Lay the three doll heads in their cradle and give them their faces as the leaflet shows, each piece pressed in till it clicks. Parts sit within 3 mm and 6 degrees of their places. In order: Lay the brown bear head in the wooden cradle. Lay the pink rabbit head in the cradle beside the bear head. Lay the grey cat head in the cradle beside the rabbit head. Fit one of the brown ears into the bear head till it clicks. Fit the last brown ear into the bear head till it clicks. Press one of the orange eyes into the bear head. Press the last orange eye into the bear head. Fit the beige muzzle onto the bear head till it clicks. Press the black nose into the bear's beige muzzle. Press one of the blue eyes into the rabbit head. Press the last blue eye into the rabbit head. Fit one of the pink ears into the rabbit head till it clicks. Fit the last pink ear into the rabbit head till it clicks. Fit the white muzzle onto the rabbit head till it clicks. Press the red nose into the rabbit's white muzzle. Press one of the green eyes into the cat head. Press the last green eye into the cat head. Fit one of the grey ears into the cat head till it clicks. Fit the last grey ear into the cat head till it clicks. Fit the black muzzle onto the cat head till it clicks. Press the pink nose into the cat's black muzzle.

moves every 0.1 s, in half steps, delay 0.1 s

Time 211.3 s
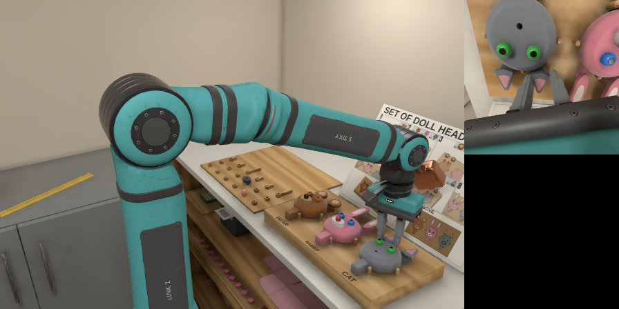C524 R588649457500600500428500570027

hold
hold
R497500500
hold
hold
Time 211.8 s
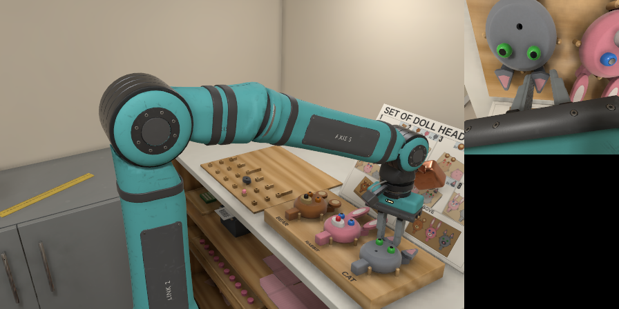C524 R588649457500600500428500570027

hold
R498498499500500500510
R498498499500500500506
hold
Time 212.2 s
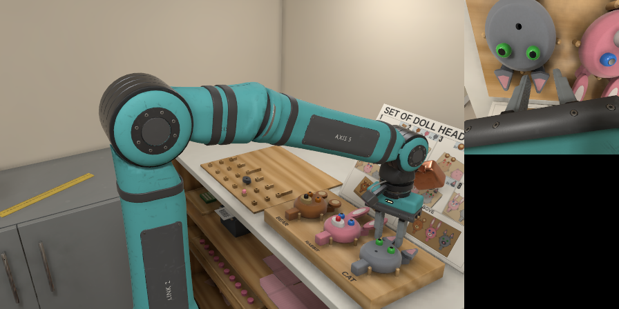C524 R588649457500600500428500570033

hold
R497490500
R497476500
R498470499
R500480497
